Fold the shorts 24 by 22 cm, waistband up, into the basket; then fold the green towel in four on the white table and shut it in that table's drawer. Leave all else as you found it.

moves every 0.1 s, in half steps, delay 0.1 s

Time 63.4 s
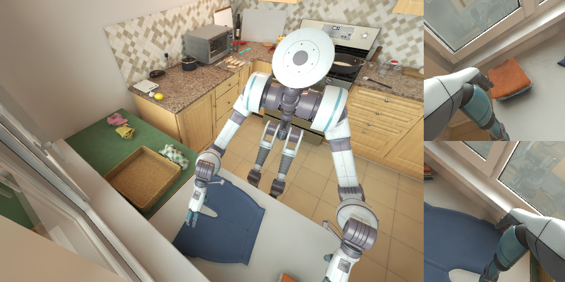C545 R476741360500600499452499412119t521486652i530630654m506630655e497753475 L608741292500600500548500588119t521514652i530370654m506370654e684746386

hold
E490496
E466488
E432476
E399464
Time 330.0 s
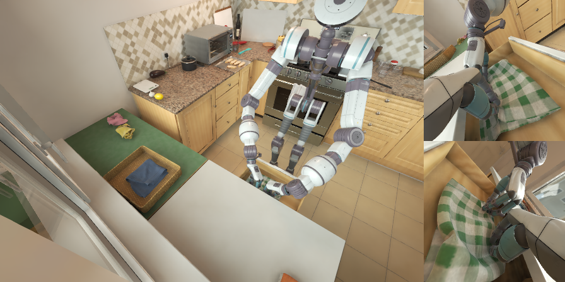C545 R560793427477593470540482410005t521546653i530572654m506572654e567720575 L588792412498600501579502439000t518452653i530437655m506436654e693702453

L486504485
L490502487
L495500494
hold
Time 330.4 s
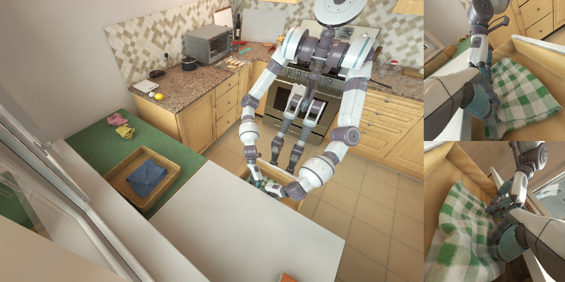C545 R560793427477593470540482410005t521547653i530572654m506572654e567720575 L586792409498600502579502439000t518452653i530437655m506436654e687700453

hold
hold
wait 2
L500504500
hold
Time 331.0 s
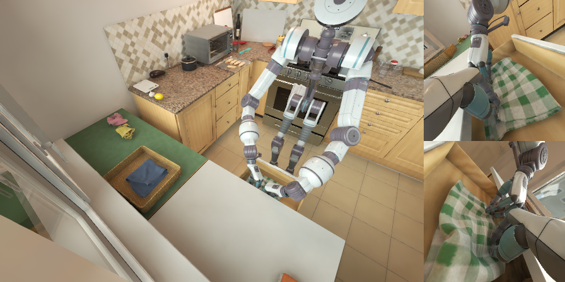C545 R560793427477593470540482410005t521547653i530572654m506572654e567720575 L586792409498600501579502439000t518452653i530437655m506436654e687700453

hold
hold
L500506500
L500510500
L500512500
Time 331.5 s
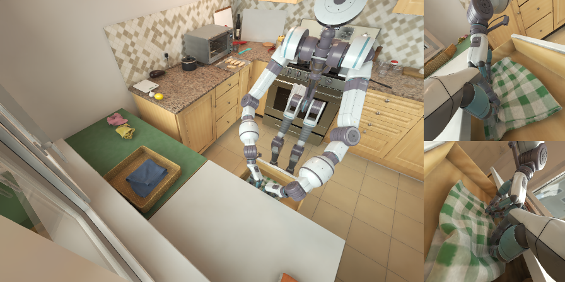C545 R560793427477593470540482410005t521547653i530572654m506572654e567720575 L586793409498600501579502439000t518452653i530437655m506436654e686700453

L499510498
L499508498
hold
hold
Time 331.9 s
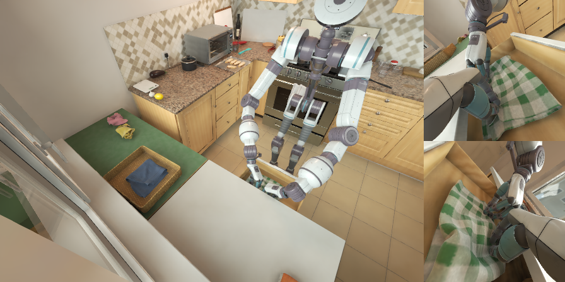C545 R560793427477593470540482410005t521547653i530572654m506572654e567720575 L586795409498600502579502439000t518452653i530437655m506436654e685700454

Lt506475490i499516493m500505497
L502502499t504493496i500499498m500493499
Lt503514500i499483501m500484500
Lt503523501i499477501m500481501
Lt502525502i499480500m500484501
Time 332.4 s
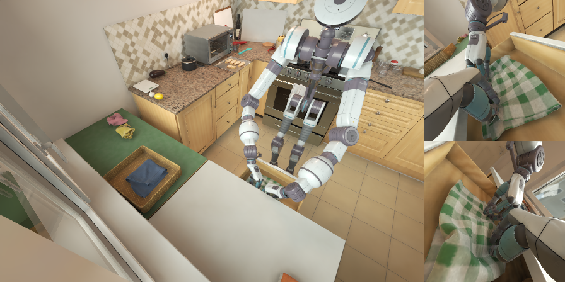C545 R560793427477593470540482410005t521547653i530572654m506572654e567720575 L586795409498600501579502439007t521455652i530429655m506426653e685701454

Lt501517501i499481499m500488501
Lt500511500i500490499
Li500497500
Lm500499500
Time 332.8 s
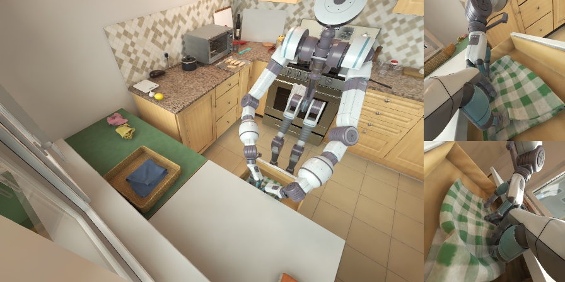C545 R560793427477593470540481410005t521547653i530572654m506572654e567720575 L586795409498600501579502439046t522476653i529408654m506411655e685700454

Lt500503500
L500502497t500496500i501500500m500501500
L502502496t500491499i500502499m500502499
L503502498t501487499i500504499m500504499
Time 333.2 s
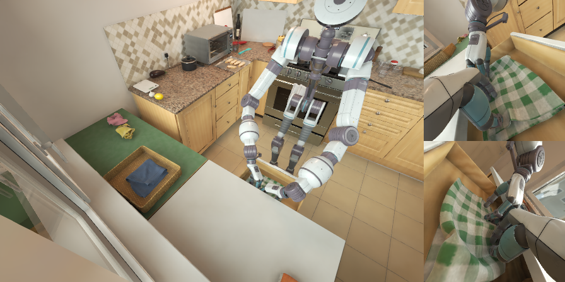C545 R560793427477593470540482410005t521547653i530572654m506572654e567720575 L586795409498600501579502439045t522476653i530410654m506411655e685700454

L503502498
L503502498
L503502495t500498500m500502500
L505502493t499501500
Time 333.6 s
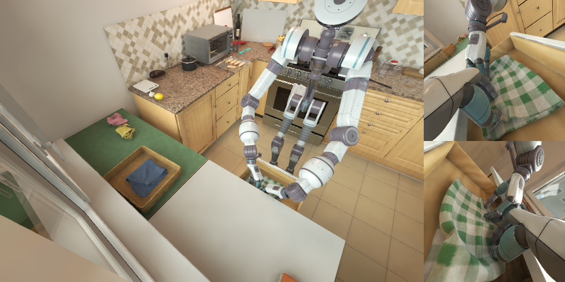C545 R560793427477593470540482410005t521547653i530572654m506572654e567720575 L587795409498600501579502439030t522465652i530414654m506415654e685700454

L506500495t499502501i500499501
L508502494t499503501
L508502494t500503501
L506502495t500509501i500498500m500494501
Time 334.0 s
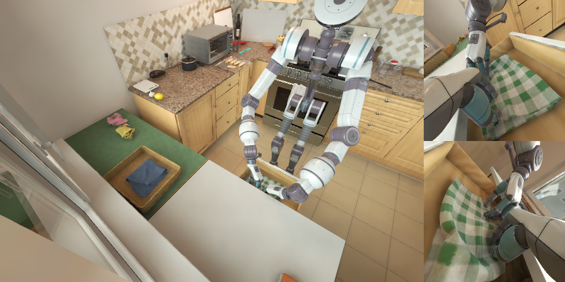C545 R560793427477593470540482410005t521547653i530572654m506572654e567720575 L589795407498600501579502439030t522465653i530413654m506416654e686700454

L503502498t500511501
Lt500511501
Lt500509500
hold
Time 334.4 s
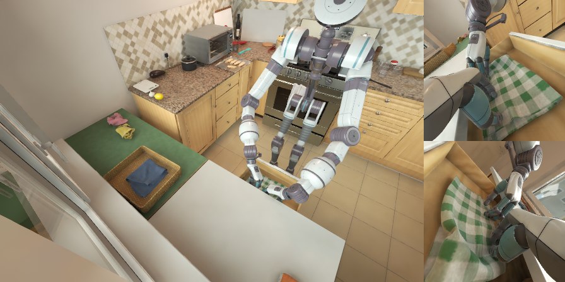C545 R560793427477593470540481410005t521547653i530572654m506572654e567720575 L589795407498600501579502439042t522474653i530411654m506411655e687700453

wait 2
Lt500502501
Lt500501501
R500498500 L500496500
R500492500 L502490499t500501500
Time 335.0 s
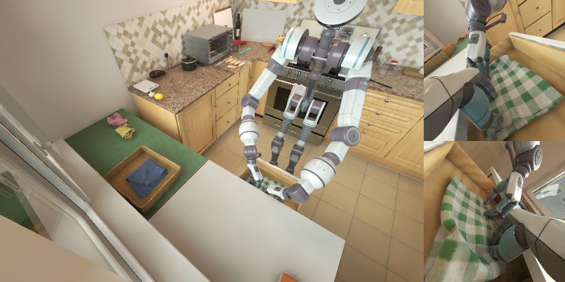C545 R560793427477593470540481410005t521547653i530572654m506572654e567720575 L589795407498600501579502439045t521476653i530411654m506411655e687700453

R500484500 L503482500t499500500
R502476503t501495500i500502500m500502500 L504478502t500498500
R505470509499504498500t500496500m500503500 L509474505498494501500t500497500
R508466517500506497500 L515470509496486501500e571508490
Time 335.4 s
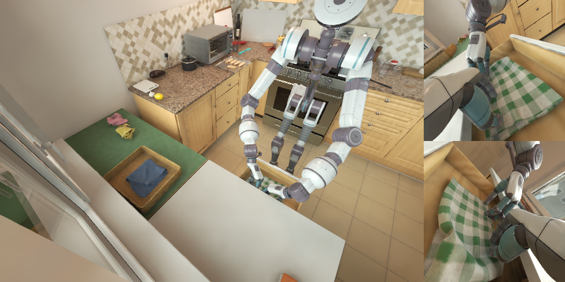C545 R560790427477593470540481410008t521544653i530572654m506572654e566720576 L590791407498600501579502439045t521476653i530411654m506410655e690700452

R513458523502508496500 L523464513496484501500
R515450529502508496500 L530460515497484502500
R515454532501508494500 L532462518497484502500
R512458531501508494500 L531464517497484502500
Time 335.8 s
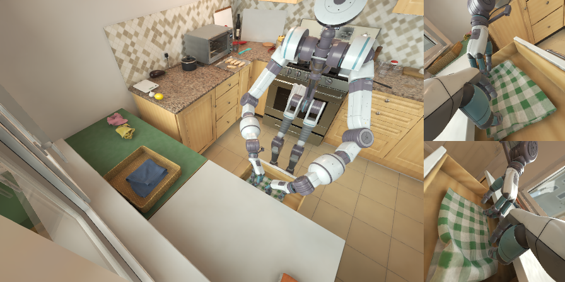C545 R563780432478593472535481408013t521541653i530574654m506575654e567722583 L594783409498600498586501448043t521474654i530411654m506410655e707702450

R509460528502510493500 L528464513498478504500
R507464525505514493500 L529468511499472506500
R504466525507514492500 L531470511499470506500
R500466526505514491500 L530468509499470506500
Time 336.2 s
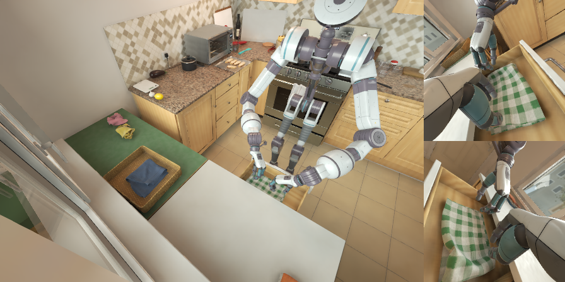C545 R565772438480595475527481406013t521541653i530574654m506575654e568724589 L600776412496600495593502463043t521474654i530411654m506410655e723703451

R492468529505516491500 L530470509499470506500
R490470533505516491500 L529470511499470506500
R487470533507516492500 L530470509499470506500e563494509
R485472532507514492500 L532472508499470506500
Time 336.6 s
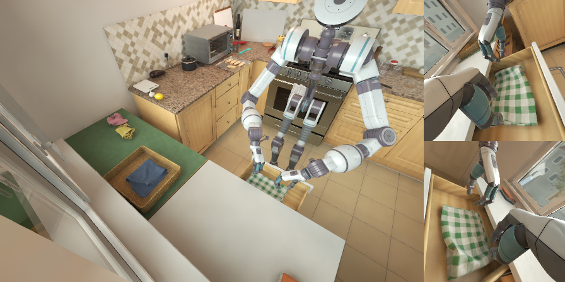C545 R564765445484597481515483403013t521541653i530574654m506575654e568725594 L606769414494600493599505485043t521474654i530411654m506410655e738703453

R480474533505514493500 L533474507501468504500
R479476534504516492500 L533472507501468504500
R477478536505516491500 L535472509498470504500
R477482533507514492500 L531476507498474504500
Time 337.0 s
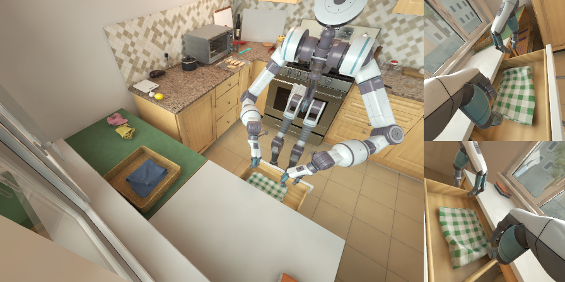C545 R560759452488598486503486401013t521541653i530574654m506575654e568725599 L613762416492599491599509508043t521474654i530411654m506410655e750702456

R485488520 L520486502500484503500
R495498507502502499500
hold
hold
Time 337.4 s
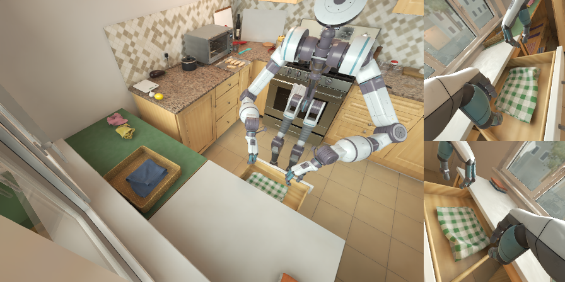C545 R557756457491599489496488401013t521541653i530574654m506575654e567725601 L618759417491599489597511521043t521474654i530411654m506410655e756703460

R523522490502498499500
R545544480503496498500
R553554477506494498500
R546550477506494498500
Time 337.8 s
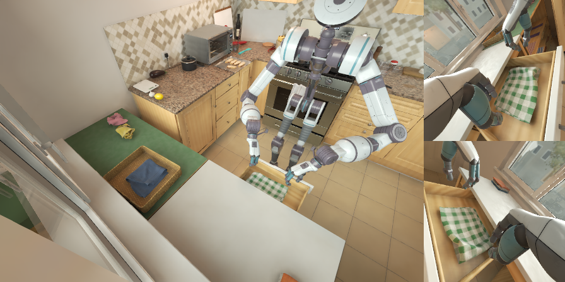C545 R561761455493599490497490401013t521541653i530574654m506575654e569726599 L617759417492599489597511521043t521474654i530411654m506410655e756703460

R538550480505494496500
R533550484505494496500
R523546487505494496500
R520546490503494498500
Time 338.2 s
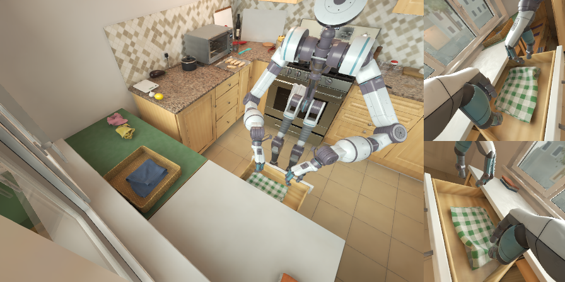C545 R570772451495600494501494400013t521541653i530574654m506575654e574728594 L618759417492599489597511521043t521474654i530411654m506410655e756703459

R514548492502496499500
R509548493
R505542493
R505538493
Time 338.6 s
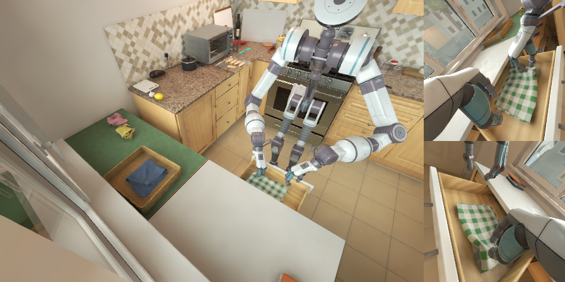C545 R573782449496600496504496400013t521541653i530574654m506575654e576729591 L618759417492599489597511521043t521474654i530411654m506410655e756703459

R501528492
R499520488
R496514488
R497512490
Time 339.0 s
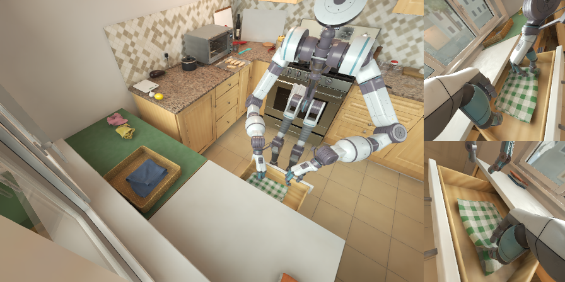C545 R574788447496600496504496400013t521541653i530574654m506575654e578730589 L618759417491599489597511521043t521474654i530411654m506410655e756703459

R499510496
R502510503
R505510509
R503510510
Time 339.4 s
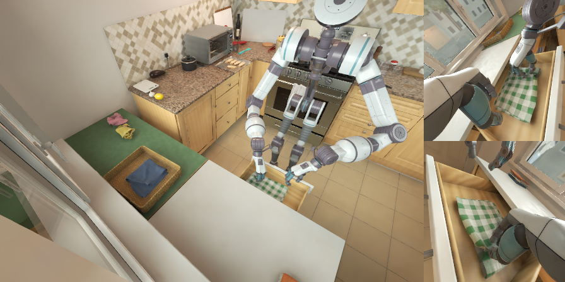C545 R574791446496600496504496400013t521541653i530574654m506575654e579730588 L618759417491599489597511521043t521474654i530411654m506410655e756703459

R503506508
R502504506
hold
hold
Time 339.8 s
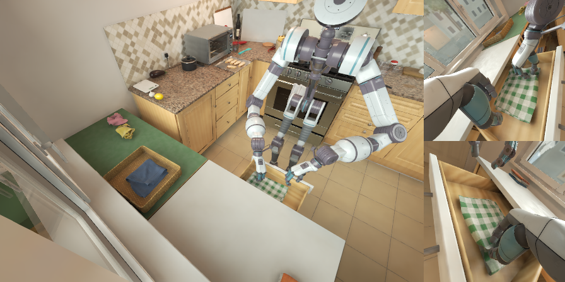C545 R574792448496600496504496400013t521541653i530574654m506575654e579731590 L618759417491599489597511521043t521474654i530411654m506410655e756703459

R500494500
R500488500
R498480501
R497474502
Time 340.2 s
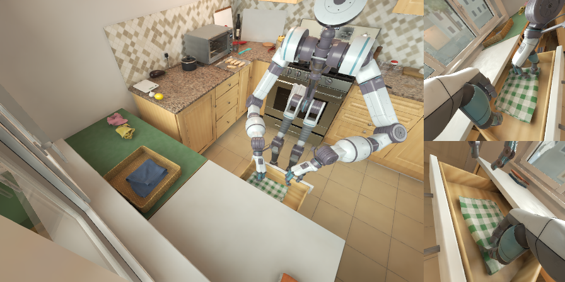C545 R574791448496600495504496400013t521541653i530574654m506575654e579731590 L618759417491599489597511521043t521474654i530411654m506410655e756703459

R495466504498502501500
R492460503497506502500
R488456507497506502500
R483448511494506502500
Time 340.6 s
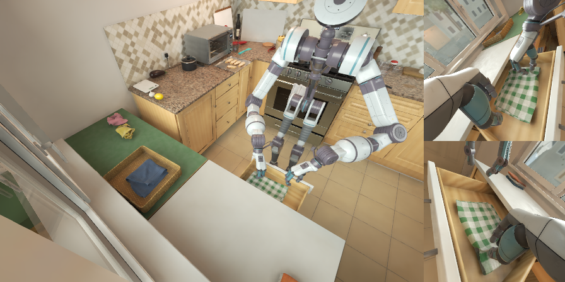C545 R573785449496600495503495400013t521541653i530574654m506575654e578730591 L618759417491599489597511521043t521474654i530411654m506410655e756703459

R477440513494506502500
R472434517495506504500
R467426516495506504500
R468428517497504502500
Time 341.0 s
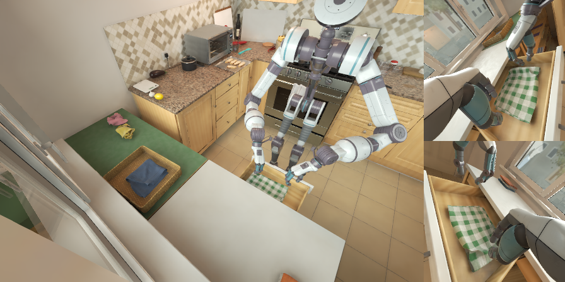C545 R568771451493599490498490400013t521541653i530574654m506575654e575729596 L618759417491599489597511521043t521474654i530411654m506410655e756703459

R479454512498502501500
hold
hold
hold
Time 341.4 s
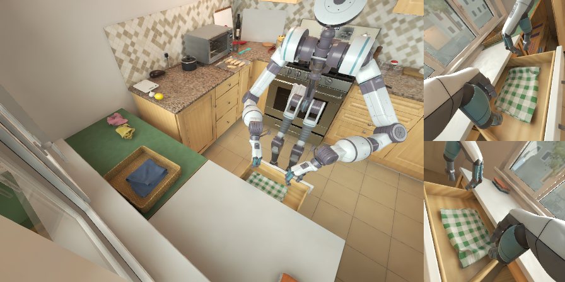C545 R564761454492599489496488401013t521541653i530574654m506575654e572728598 L618759417491599489597511521043t521474654i530411654m506410655e756703460

R499498498
Le503482485
L498500501e508464471
Le509456465
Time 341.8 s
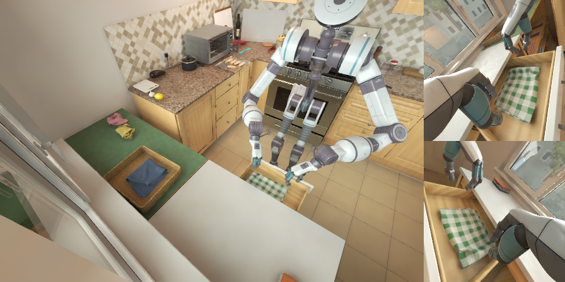C545 R564761454491599489496489401013t521541653i530574654m506575654e572728598 L618759417492599489597511521043t521474654i530411654m506410655e756702458

Le505456468
Le505456468
Le502456470
Le501460472
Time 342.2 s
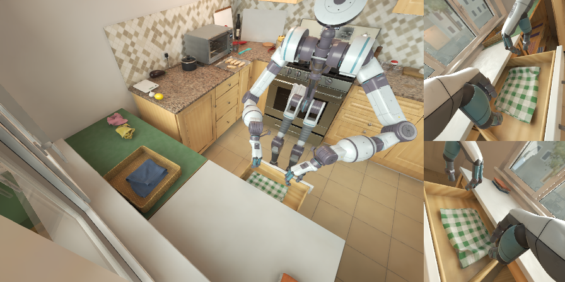C545 R564761453491599489496488401013t521541653i530574654m506575654e572727598 L617759417491599489597511521043t521474654i530411654m506410655e757692451

Rt500499500i500502500m500501500 Lt500499500m500501500e500460474
R497498505t500495500i500505500m500504500 L508502517501494504500t500495500i500503500m500504500e517480492
R491490512t500492500i500508500m500508500 L515498542499488511500t500494500i500504500m500505500
R489488519t500489500i500510500m500510500 L522504561500486516500t500494500i500504500m500505500
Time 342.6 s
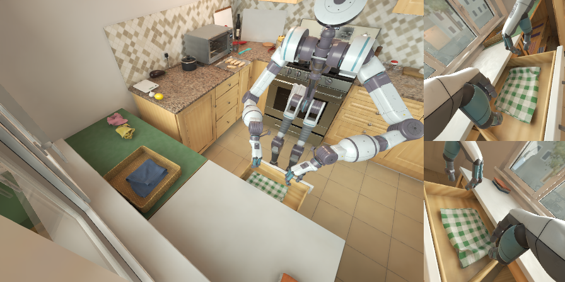C545 R563761454491599489496488401015t521540653i530576654m506576654e571727598 L618759418490599489597512522041t521473654i530411654m506411655e759685447

R488482520t500489500i500511500m500511500 L522500561498484517500t500495500i500504500m500505500
R486484518t500489500i500511500m500511500 L521504560500484516500t500495500i500504500m500505500
R488488517t501489500i500511500m500511500 L518510559500484516500t500496500i500504500m500505500
R487486515t501488500i500511500m500511500 L516510559498484517500t500495500i500504500m500505500
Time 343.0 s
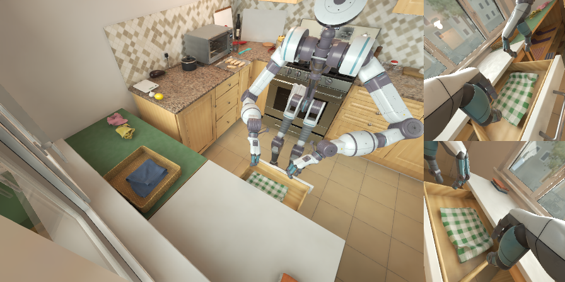C545 R561758457491599489496488401038t521529653i530587654m505587654e569726602 L621759429482597487592521532030t522467654i530416654m506417655e769692457

R485486517t500488500i500512500m500511500 L517510560497484515500t500495500i500504500m500505500
R488486517t500488500i500512500m500512500 L518510559498484514500t500495500i500504500m500505500
R488486517t500488500i500511500m500512500 L516510559500484516500t500495500i500504500m500505500
R486486518t500491500i500508500 L515516562495484514500t500495500i500504500m500505500
